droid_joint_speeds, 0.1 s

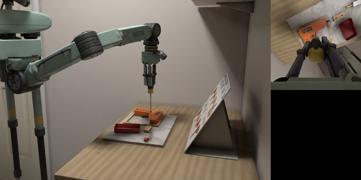R joints -8 115 -89 74 -66 97 89, 612 431 216, 0 0 -100, -9 -100 0, 31. Torso joints 608. Camera 1294 -687 449, -56 80 -21, 82 57 0

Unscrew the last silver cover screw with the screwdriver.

[-0.02, 0.13, -0.15, -0.02, 0.16, -0.08, 2.07, 0.99, 0.001]
